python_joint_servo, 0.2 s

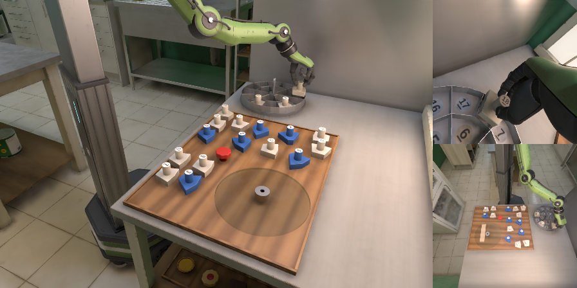R joints 25 23 56 -50 34, 596 -429 95, 2 -1 -100, 78 -62 2, 15, tips 15 33 124, 24 63 125, 6 62 125, -10 43 56. Torso joints 864. Base. Camera -339 -1164 568, 48 68 -56, 81 -58 -1
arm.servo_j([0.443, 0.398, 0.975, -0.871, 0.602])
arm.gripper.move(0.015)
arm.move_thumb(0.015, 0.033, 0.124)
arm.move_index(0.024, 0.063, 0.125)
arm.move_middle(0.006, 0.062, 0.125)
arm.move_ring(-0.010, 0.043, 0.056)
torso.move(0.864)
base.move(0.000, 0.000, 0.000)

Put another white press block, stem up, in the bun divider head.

arm.servo_j([0.445, 0.398, 0.968, -0.867, 0.601])
arm.gripper.move(0.000)
arm.move_thumb(0.016, 0.047, 0.119)
arm.move_index(0.022, 0.054, 0.122)
arm.move_middle(0.006, 0.056, 0.122)
